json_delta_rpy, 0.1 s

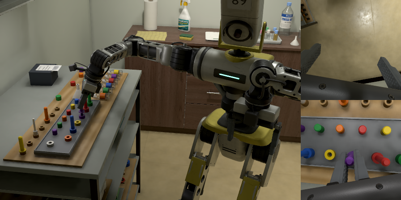R 324 -524 954, 28 -31 -91, -74 -67 0, 12. L 362 179 1060, 0 0 -100, 0 100 0, 110. Base. Camera 1214 410 1607, -74 -50 -45, -56 83 1

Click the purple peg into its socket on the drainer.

{"right": {"position": {"x": 0.4, "y": 0.4, "z": -3.5}, "grip": 0.00}}
